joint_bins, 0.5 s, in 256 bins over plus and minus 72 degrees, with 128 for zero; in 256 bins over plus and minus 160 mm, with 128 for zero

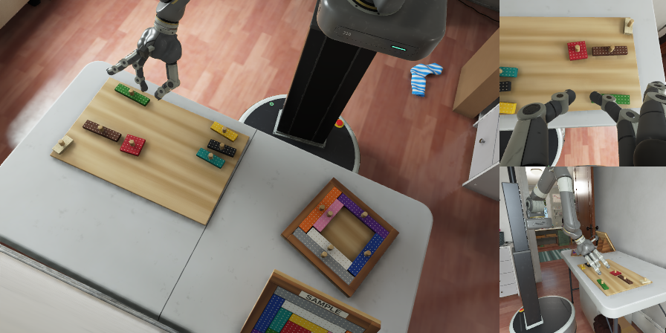R joints 70 53 -8 112 -77 -38 128, 293 -498 109, 48 -13 -86, -22 -97 2, 25, tips 0 -25 176, 30 116 164, 0 23 178, -30 123 159. Torso joints 869. Camera 880 -147 1015, -43 -2 -90, -26 96 10

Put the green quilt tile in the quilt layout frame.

129 141 123 105 114 131 154 43 128 128 128 128 128 128 128 128 128 128 128 128 128
